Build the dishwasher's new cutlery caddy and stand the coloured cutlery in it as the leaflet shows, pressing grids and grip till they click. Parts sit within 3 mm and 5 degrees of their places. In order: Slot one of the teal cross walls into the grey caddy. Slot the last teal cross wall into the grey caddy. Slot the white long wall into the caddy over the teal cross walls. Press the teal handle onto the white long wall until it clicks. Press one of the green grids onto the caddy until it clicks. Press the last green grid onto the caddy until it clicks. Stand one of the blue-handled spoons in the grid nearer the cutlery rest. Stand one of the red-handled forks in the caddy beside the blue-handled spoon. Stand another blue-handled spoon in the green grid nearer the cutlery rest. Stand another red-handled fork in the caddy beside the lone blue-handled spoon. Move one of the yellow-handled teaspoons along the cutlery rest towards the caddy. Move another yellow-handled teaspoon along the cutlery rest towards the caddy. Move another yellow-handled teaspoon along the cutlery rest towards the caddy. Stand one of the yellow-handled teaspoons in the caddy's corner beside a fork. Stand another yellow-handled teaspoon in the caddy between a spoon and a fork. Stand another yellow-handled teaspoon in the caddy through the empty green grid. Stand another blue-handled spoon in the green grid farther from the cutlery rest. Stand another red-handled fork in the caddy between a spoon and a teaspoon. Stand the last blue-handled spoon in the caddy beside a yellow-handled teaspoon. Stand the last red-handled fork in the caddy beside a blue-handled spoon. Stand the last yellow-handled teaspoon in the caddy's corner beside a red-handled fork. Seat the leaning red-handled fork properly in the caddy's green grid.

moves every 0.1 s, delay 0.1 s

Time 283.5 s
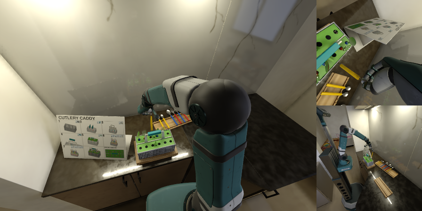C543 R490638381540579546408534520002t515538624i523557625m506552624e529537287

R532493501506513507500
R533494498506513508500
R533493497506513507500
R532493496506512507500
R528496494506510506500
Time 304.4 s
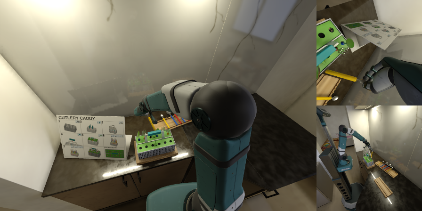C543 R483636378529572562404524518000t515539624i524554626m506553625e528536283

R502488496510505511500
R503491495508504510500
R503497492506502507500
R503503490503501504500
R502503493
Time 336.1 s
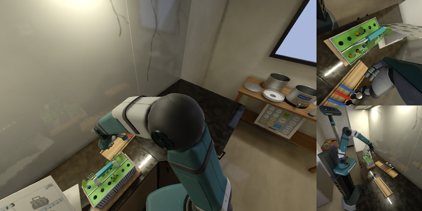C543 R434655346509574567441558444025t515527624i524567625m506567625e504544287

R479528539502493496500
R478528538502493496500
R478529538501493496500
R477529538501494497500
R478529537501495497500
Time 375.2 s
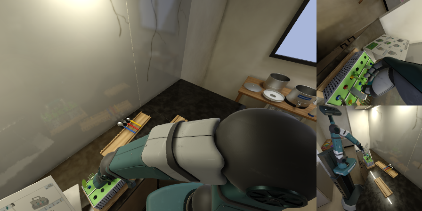C543 R448649296503584554419533452020t515530624i524564625m507564625e529533266

R498505500500500501500
R499505500
R499506500
R499506500
R498505500
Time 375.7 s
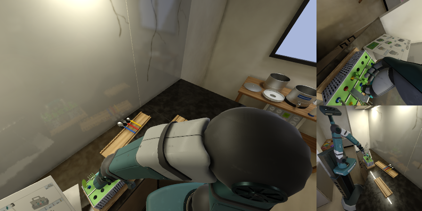C543 R447653296503584554418533452020t515530624i524564625m507564625e526534266

R499505500
R499505500
R499505501
R499505501500501500500
R499505501
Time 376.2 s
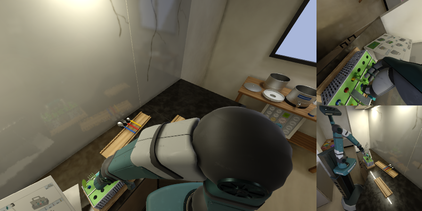C543 R446655296503584553418533453020t515530624i524564625m507564625e523534267

R499505501
R499506501
R499506501
R499505500
R499505500
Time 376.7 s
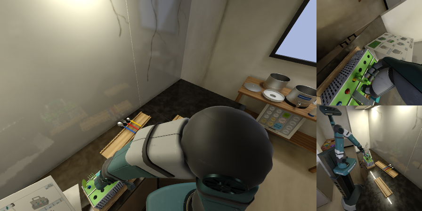C543 R446659297503584553418533453020t515530624i524564625m507564625e520535268

R499505501
R499505501
R500505501
R500506500
R500506500
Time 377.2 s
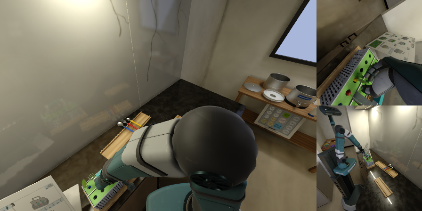C543 R445662297503584554418533453020t515530624i524564625m507564625e516536269

R500505500
R500505500
R500505500
R500503500
hold
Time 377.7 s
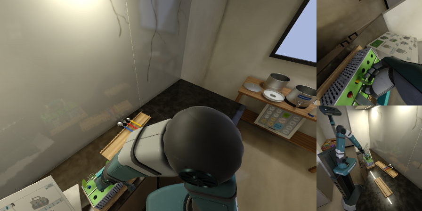C543 R445664297503584554418533453020t515530624i524564625m507564625e514537270

hold
R501500500t500505500i500495500m500496500
R502500500
Ri500495500m500495500
Rt500504500i500494500m500495500
Rt500504500i500495500m500495500
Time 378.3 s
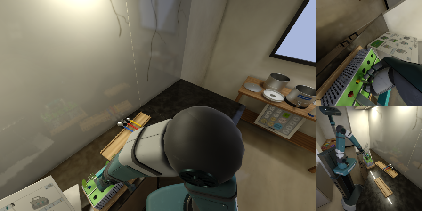C543 R446664297503584554418533453009t515535624i524559626m507559625e514537270

Ri500494500m500495500
Rt500504500i500494500m500495500
Rt500499500i500499500m500497500
Rt500504499i499498499m499499499
R502499502500501500500t501509497i499497498m499498498
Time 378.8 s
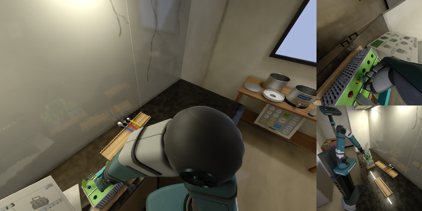C543 R446664297503584554418533453004t515535625i524554626m507554626e514537270

R503498504t501512496i499496498
R504497505500501500500i499495498
R504497504500501500500i499494498m500496499
R503498503t500506498i499495498m500497499
hold
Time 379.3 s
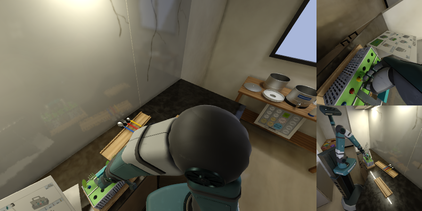C543 R447663299504584554417533455002t516538624i525555626m506554625e516536270

Ri498494498
hold
hold
R500500503499501497500t500503499i500497499m500499499
R500500505498501494500t500501500i501500500m500500501
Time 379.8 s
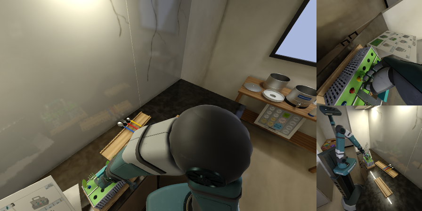C543 R447663299506585553417534455003t515537624i524555626m506554625e516536270

Rt500499500i500502500m500502500
R501500502500500498500
hold
R500500501
hold
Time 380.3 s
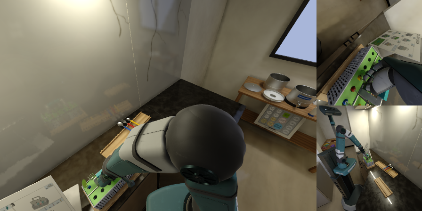C543 R447663300509585552419537455007t515535624i524557626m506556625e515537271

Ri500499499
hold
Ri500498499
Ri500498500
hold
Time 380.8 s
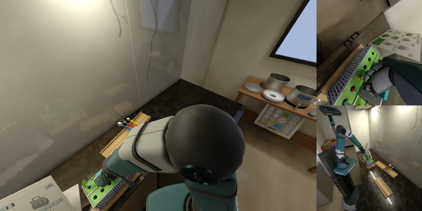C543 R447663300509585552419537455006t516535624i525557625m506556625e515537271

R500500500500500500500t500501499
hold
R500502500
R500504500
R500503500
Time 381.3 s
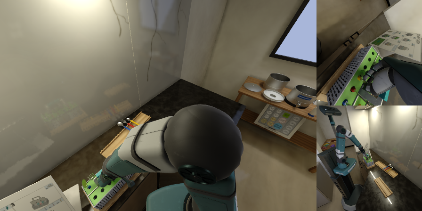C543 R447664300509585552419537455006t515535624i525556626m506556625e514537271

Rt500502500
hold
hold
Ri499499499
Rt500498500i499502499m500503500
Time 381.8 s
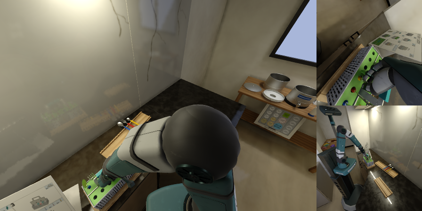C543 R447664300509585552419537455006t515535624i524556626m506556625e514537271

Ri499503499
R501493498
R503481496500499500500i500503500m500502500
R505472495499501500500t500489500i500513500m500513500
R507468495497506501500t500484500i500517500m500517500
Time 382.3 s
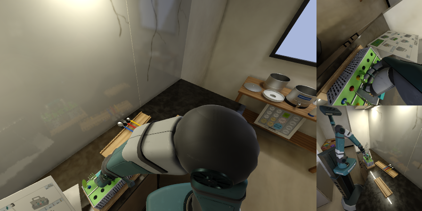C543 R449655298510586551418536455021t515529624i524565625m506565625e521535269

R508473498495511502500
R508484501494514502500
R507492504494516501500
R506494506493517501500
R506493507494517502500
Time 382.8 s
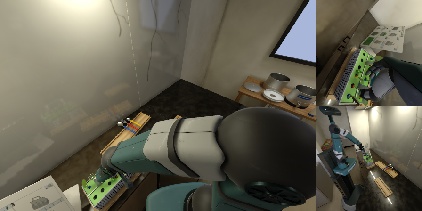C543 R453648298519591538408530475043t515518624i524576625m506576625e531533266

R505491507494517503500
R505491508494517502500
R505491509494517502500
R504491510495517502500
R504491510495516503500
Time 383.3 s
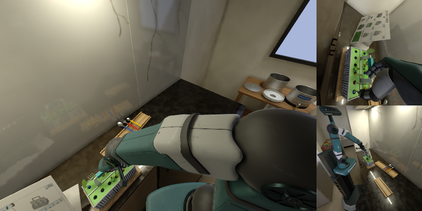C543 R455643301524595520403524503044t515518624i524576625m506576625e535533265

R505493509495516503500
R506494509494517502500
R506495509494517502500
R506496509495517503500
R506496509495517503500
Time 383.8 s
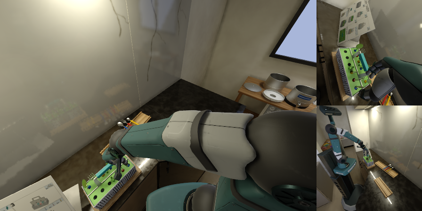C543 R458640305522597502407520532044t515518624i524576625m506576625e538532263

R506495509495516503500
R506494508495516503500
R506494508495516503500
R506496508495515503500
R505499507496513502500
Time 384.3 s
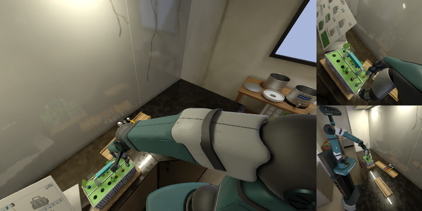C543 R460637309514598487420519557044t515518624i524576625m506576625e540532262

R504503505497510502500
R503508504498506501500
R502508503499503501500
R501504501
R501501500500500500500
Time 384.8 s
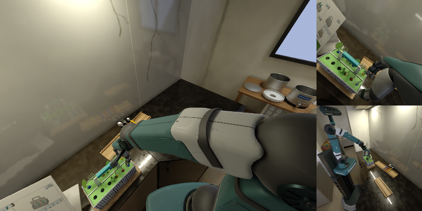C544 R461640310511598482426520565044t515518624i524576625m506576625e539532263

hold
hold
hold
R499509500
R497519501
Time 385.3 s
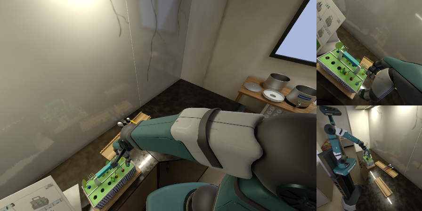C543 R461642310511598482426520564044t515518624i524576625m506576625e538532264

R494526503
R493529505
R495528504
R498523501
R500517500
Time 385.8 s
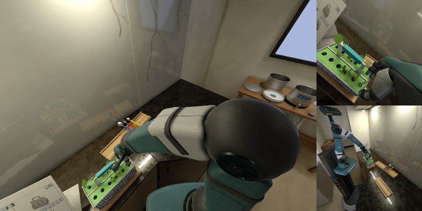C544 R459656311511598482426520564044t515518624i524576625m506576625e526534272

R501512500
R501506500
hold
hold
R500500500t500505500i500496500m500496500
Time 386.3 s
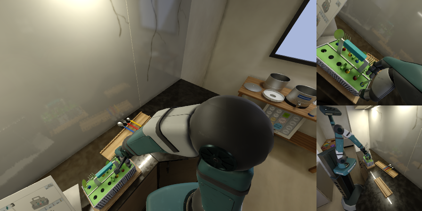C543 R459659311511598482426520564044t515518624i524576625m506576625e524535273

hold
Rt500505500m500496500
Rt500504500i500497500m500496500
Rt500503500i500497500m500496500
Rt500503500m500496500
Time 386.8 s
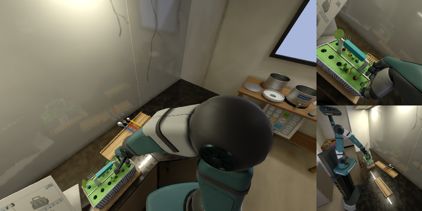C543 R459659311511598482426520564032t515524624i524571625m506570625e524535273

Rt500503500i500497500m500496500
Rt500503500i500497500m500496500
Rt500503500m500496500
Rt500498500i500497500m500496500
Rm500496500
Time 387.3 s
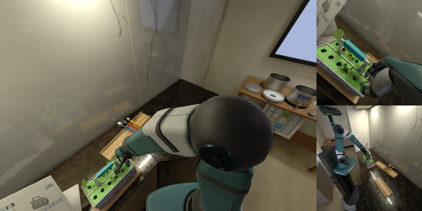C543 R459659311511598482426520564023t515527624i524567625m506564625e524535273

Ri500497500m500496500
Ri500497500m500495500
Rm500495500
Ri500497501m500495500
Ri500497501m500495500
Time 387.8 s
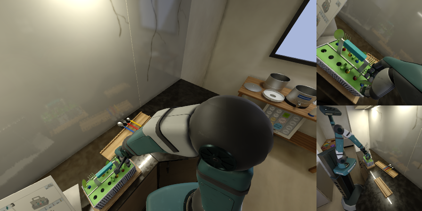C543 R459659311511598482426520564021t515524624i524563625m506558625e524535273

Ri500496500m500495500
Ri500494500m500495500
Ri500494500m500496500
Ri500495500
Ri500494500m500500499
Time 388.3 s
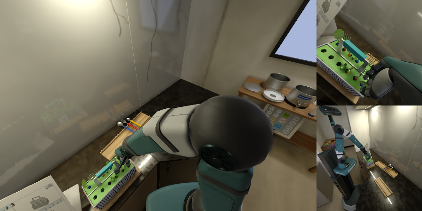C543 R459659311511598482426520564014t515524624i524556626m506552626e524535273

Rt500502500i500498499m500499499
Rt500506499i500498499m500497499
Rt501511498i499497498m500494498
Rt501511498i499497499
Ri499496499m499495498
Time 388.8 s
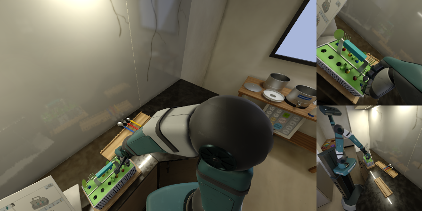C544 R459659311511598482426520564005t516531623i523551624m507550625e524535273

Rt500505499i500498500m499495498
Rm499494498
Rt500505499
Rt500506499
Rt500507498i499498499
hold
Rm500494497
hold
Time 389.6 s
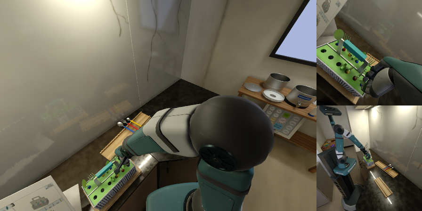C543 R459659312511598482426520564004t516531624i523550624m506550626e524535273

hold
R502500501500501500500
R503499503499502500500
R503498503499502500500
R502498504500502500500
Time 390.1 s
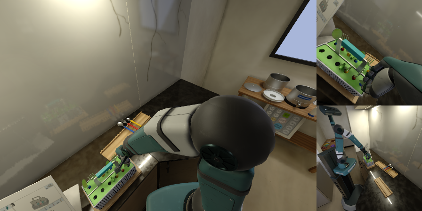C544 R460659313510598482428520566004t516531623i523550624m507550626e524535273

R502498504
R502498504500501500500
R502498503
Rt500508498i500497499m498492496
hold
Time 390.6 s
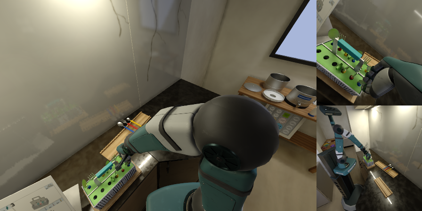C543 R460658314509598482429519567003t515531623i523550624m507549625e525534273

hold
hold
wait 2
R501500500
hold
hold
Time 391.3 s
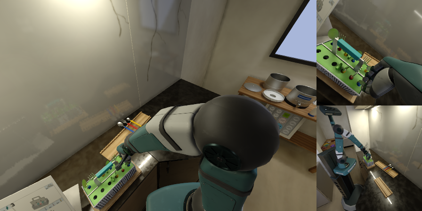C543 R460658314509598482429519567003t515531623i523550624m506548625e525534273

R499500502t500506499i500499500m500495498
R497500504t500502500m500498499
R497500503499501500500t500499500i500501500m500501500
hold
R500500501500500500500
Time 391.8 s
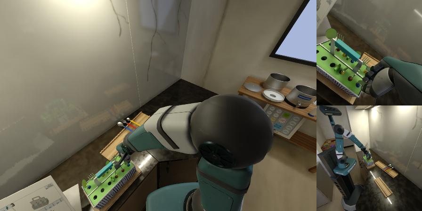C543 R459658315509598481429520568005t515530624i523550624m506549625e524535274

Rt500501500
Ri500499500
hold
hold
hold
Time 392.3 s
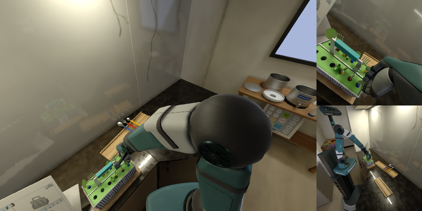C543 R459658316509598481429520568005t515530624i523550624m506549625e524535274

hold
Rt500497499i500503500m500502500
hold
hold
Rt500501501i500507501m500510500
R500492500t500505501i500507501
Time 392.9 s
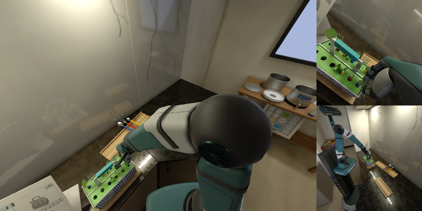C543 R459658316509598481429520568010t515527623i523553624m506551625e524535274

R500479500t500506501
R494469498500498499500t500501500i500507500m500507500
R482467496499494497500t500498500
R468473493498490494500
R457484488497486492500
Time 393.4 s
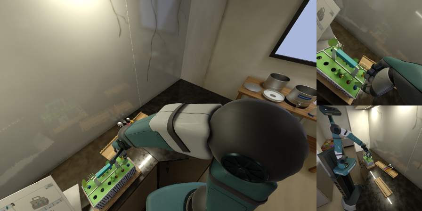C543 R454645315514597481426522563018t515530624i523563625m506564625e527534271

R452494483497484491500
R451502480497484491500
R454505480498486492500
R459504481498488493500
R470505486499491495500
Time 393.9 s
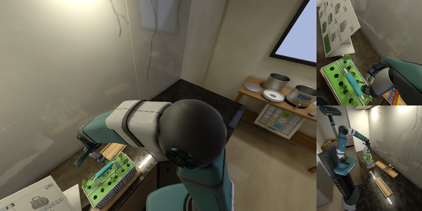C543 R430643306535592483416539539020t515529624i523564625m506564625e506541277

R483510492500495498500
R493510496500498500500
R498505498
hold
R500499499500500500500
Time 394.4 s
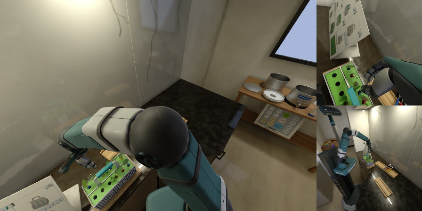C543 R423647303539591485415542532020t515529624i523564625m506564625e501544277

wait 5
R500500501
hold
R500500500
hold
hold
R501509499499500497500
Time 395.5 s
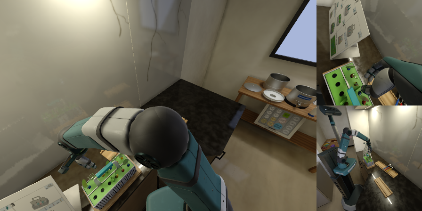C543 R423647303539591485415542532020t515529624i523564625m506564625e500544277

R503517498498500495500
R504521497498500496500
R505519496
R505514495
R504509496500499500500
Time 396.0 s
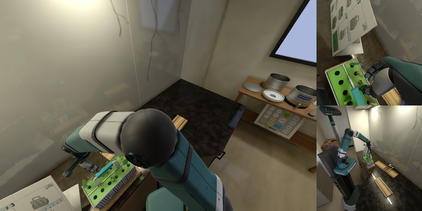C543 R425656301544588483418547531020t515529624i523564625m506564625e496547279

R503505498
hold
R500500500
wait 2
R500502500
R500505500
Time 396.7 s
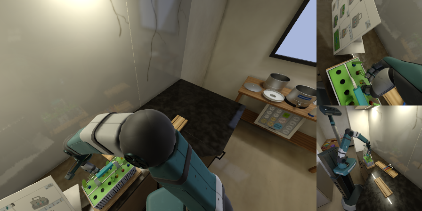C543 R426658301545588483418548531020t515529624i523564625m506564625e496547279

R500506500
R500505500
R500505500
R500505500
R500506500
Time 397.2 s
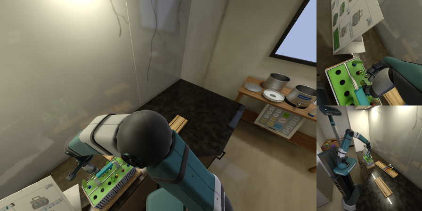C543 R426661301545588483418548531020t515529624i523564625m506564625e494548279

R501506500
R501505500
R500505500
R500505500
R500503500
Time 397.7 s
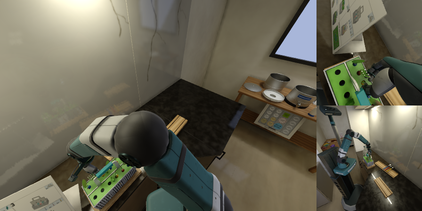C543 R426664301545588483418548531020t515529624i523564625m506564625e493549280

hold
hold
R502499500t500502500i500499500m500499500
R503499500t500504500m500498500
R502500500500500501500i500496500m500495500
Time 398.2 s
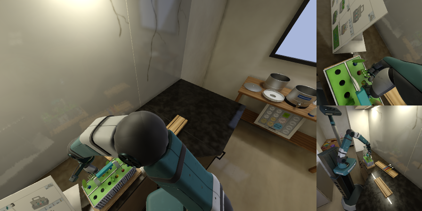C543 R426664301545588483418548531018t515531624i523563625m506564625e493549280

R501500500t500504500
Rt500503500i500496500m500495500
Rt500503500i500496500m500495500
Rt500503500i500496500m500495500
Rt500503500i500496500m500495500
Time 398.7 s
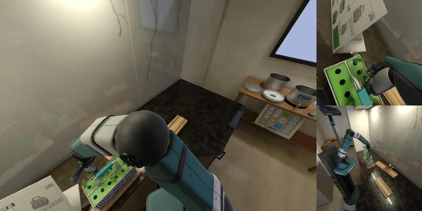C543 R427664301544588484417547531007t515535624i524558625m506557626e493549280

Rt500501500i500496500m500500499
Ri501500500m500499499
Rt500504498i500499499m500497498
Rt501508497i499498498m500494498
Rt500506498i499497499m500495498
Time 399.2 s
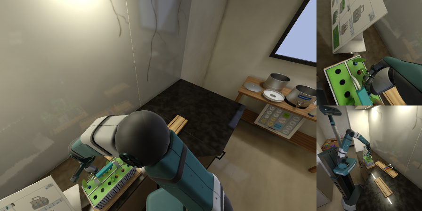C543 R427664301544588484417547531004t516537624i524556625m506556625e493549280

hold
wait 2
Rt500506499
hold
Rm500495498
Rt500506498m500494498
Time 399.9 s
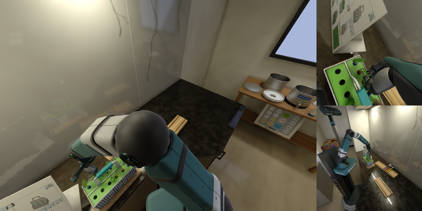C543 R427664301544588484417547531004t516537624i524555625m506556626e493549280

hold
R502499501500501499500m499494497
R504499502t500507498i499497499m499493497
R505498503500501499500
R505497503500502499500
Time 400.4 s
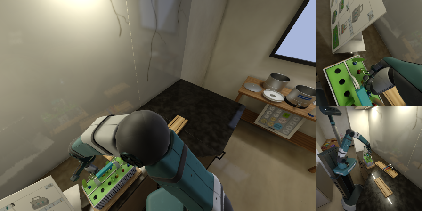C543 R427664301544588483418547532004t515537624i524556625m506556626e494548280

hold
R502499501
hold
hold
hold
